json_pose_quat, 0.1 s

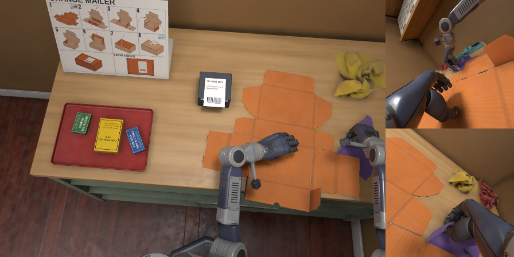R 720 -239 881, 0 0 -100, 100 10 0, 4, tips 15 36 125, 21 53 125, 4 55 125, -12 50 122, -28 51 109. L 588 -29 894, 33 -41 -85, -53 67 -53, 51, tips 15 -15 124, 21 -80 125, 4 -81 125, -12 -81 122, -27 -83 110. Base. Camera 191 168 1941, 32 12 -94, 37 -93 1
{"right": {"position": [0.720, -0.239, 0.881], "rotation": [0.001, -0.672, -0.741, 0.002], "gripper": 0.004, "thumb": [0.015, 0.036, 0.125], "index": [0.021, 0.053, 0.125], "middle": [0.004, 0.055, 0.125], "ring": [-0.012, 0.050, 0.122], "little": [-0.028, 0.051, 0.109]}, "left": {"position": [0.588, -0.029, 0.894], "rotation": [0.092, -0.317, 0.908, -0.258], "gripper": 0.051, "thumb": [0.015, -0.015, 0.124], "index": [0.021, -0.080, 0.125], "middle": [0.004, -0.081, 0.125], "ring": [-0.012, -0.081, 0.122], "little": [-0.027, -0.083, 0.110]}, "base": [0.000, 0.000, 0.000]}

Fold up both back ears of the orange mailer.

{"right": {"position": [0.728, -0.237, 0.880], "gripper": 0.002, "thumb": [0.015, 0.037, 0.124], "little": [-0.027, 0.052, 0.109]}, "left": {"position": [0.588, -0.028, 0.886], "rotation": [0.091, -0.317, 0.908, -0.257], "gripper": 0.063, "thumb": [0.015, -0.003, 0.124]}}
